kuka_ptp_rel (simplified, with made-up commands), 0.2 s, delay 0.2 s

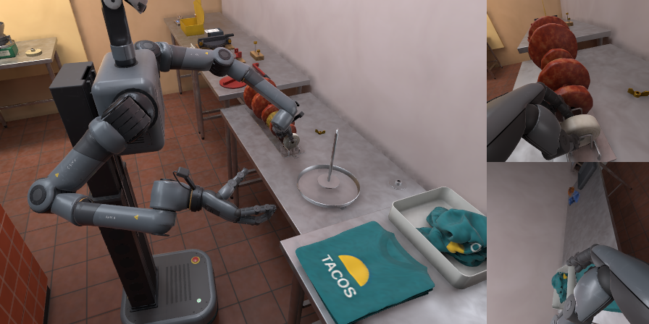R joints -56 16 39 138 -93 23 -108, 360 -426 1200, 92 39 8, 38 -82 -42, 96, tips 17 -13 122, 29 106 123, 6 107 125, -18 107 121. L joints 75 32 -103 51 -119 75 -15, 663 250 884, 46 8 -88, 25 -97 4, 10, tips 17 -28 123, 25 -64 125, 6 -44 73, -13 -40 65. Torso joints 773. Base. Camera 225 -1040 1775, 13 78 -61, 98 -18 -2

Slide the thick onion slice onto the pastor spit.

R: PTP_REL {A1 0.03, A2 0.02, A3 0.01, A4 -0.06, A5 0.06, A6 0.01, A7 -0.04}
L: PTP_REL {A1 2.68, A2 3.23, A3 0.15, A4 5.25, A5 0.83, A6 2.30, A7 0.51}
L: GRIP(0.0)
L: SET_thumb({thumb_x 0.1, thumb_y -1.6, thumb_z -0.9})
L: SET_index({index_x 0.0, index_y 2.3, index_z -1.2})
L: SET_middle({middle_x 0.0, middle_y 0.0, middle_z -1.0})
L: SET_ring({ring_x 0.0, ring_y 0.0, ring_z -1.0})
